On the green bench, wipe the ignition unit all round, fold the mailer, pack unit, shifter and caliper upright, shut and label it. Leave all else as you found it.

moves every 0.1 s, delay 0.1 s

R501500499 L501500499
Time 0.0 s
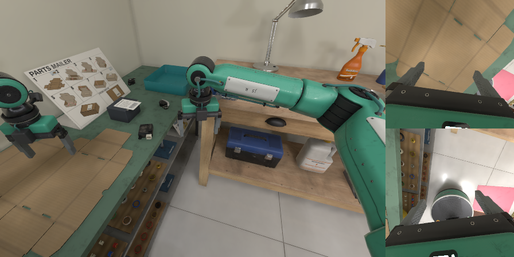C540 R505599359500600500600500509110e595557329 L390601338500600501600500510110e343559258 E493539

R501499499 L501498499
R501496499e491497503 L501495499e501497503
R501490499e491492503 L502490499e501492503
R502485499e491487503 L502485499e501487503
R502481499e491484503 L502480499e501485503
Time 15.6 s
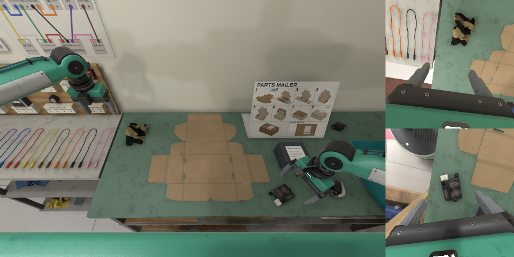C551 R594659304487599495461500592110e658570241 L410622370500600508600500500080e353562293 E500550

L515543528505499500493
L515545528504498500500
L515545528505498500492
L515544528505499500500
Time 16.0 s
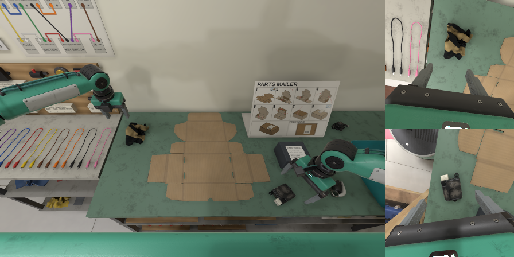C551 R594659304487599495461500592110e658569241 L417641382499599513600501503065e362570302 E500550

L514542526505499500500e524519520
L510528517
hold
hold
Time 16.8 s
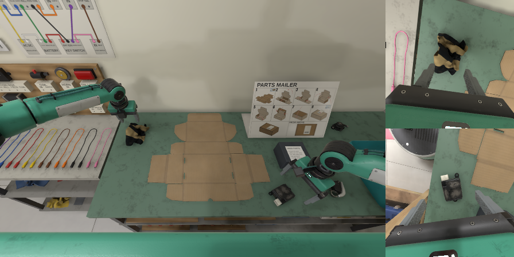C551 R594660304487599495461500592110e658570241 L421654390499598517600500504065e368576308 E500550

hold
L499498499
hold
hold
hold
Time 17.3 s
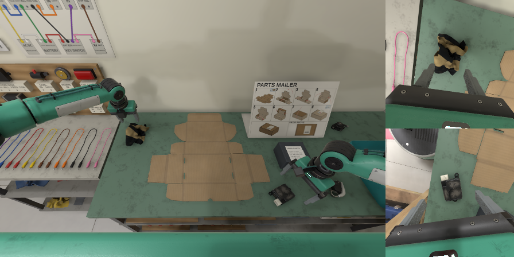C551 R594660304487599495461500592110e658570241 L421654390499598517600500504065e368576307 E500550

R501515501500499500493
R501530502499499500486
R501537502499498500500
R502536502
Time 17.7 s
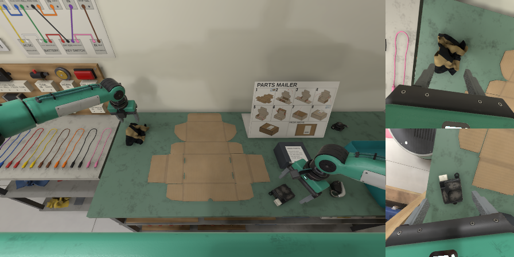C551 R595670305487599494460501592096e657575245 L421654390499598517600500504065e368576307 E500550

R501530501
R500523500
R500520499
R500519499
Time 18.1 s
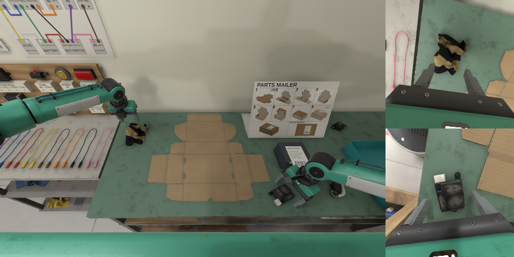C551 R595683306487599494459501591096e656581248 L421654390499598517600500504065e368576307 E500550

R500512499
hold
hold
R500498499500499500460
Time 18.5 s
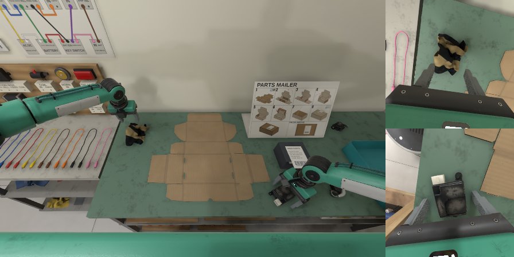C551 R595685305487599494459501591096e655582248 L421654390499598517600500504065e368576307 E500550

R500499500500499500460
R500499500501500500460
R499499499501500500460
R499499499500500500490
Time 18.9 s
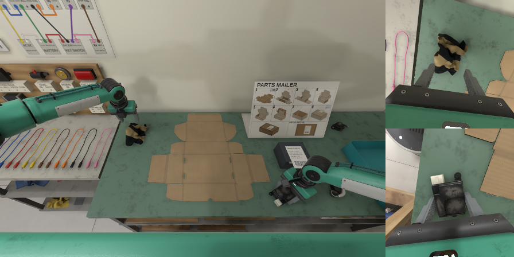C551 R595685305487599494459500591064e655582248 L421654390499598517600500504065e368576307 E500550

R499499499500500500490
R500499500500500500490
hold
hold
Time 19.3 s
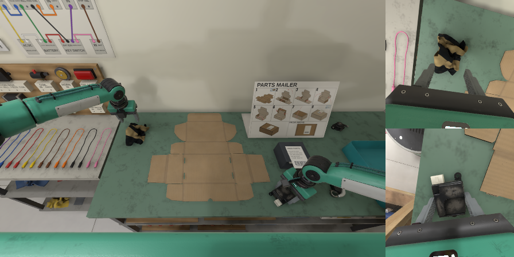C551 R595685305487599494459501591063e655582248 L421654390499598517600500504065e368576307 E500550

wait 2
L499517497
L498535495
R499499499 L497544494
L497541495
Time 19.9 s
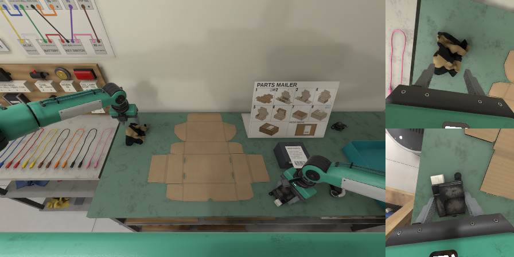C551 R595685306487599494458501591063e655582248 L420663389499599517600500504065e370582307 E500550

L497539495e508516502
L499535496
L499530497
L499524499
